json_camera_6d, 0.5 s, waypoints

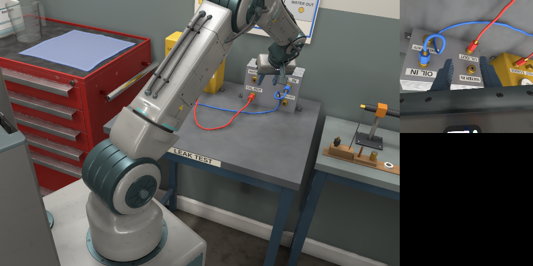R 221 -171 1168, -10 40 91, -99 2 -12, 42. Base. Camera 654, 5 -83 -56
{"arm": {"position": [0.221, -0.171, 1.168], "rotation": [0.061, 0.918, -0.392, -0.993, 0.016, -0.117], "gripper": 0.042}, "base": [0.000, 0.000, 0.000]}

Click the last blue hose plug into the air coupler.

{"arm": {"position": [0.102, -0.170, 1.156], "rotation": [0.519, 0.827, -0.215, -0.763, 0.336, -0.552], "gripper": 0.042}, "base": [0.000, 0.000, 0.000]}
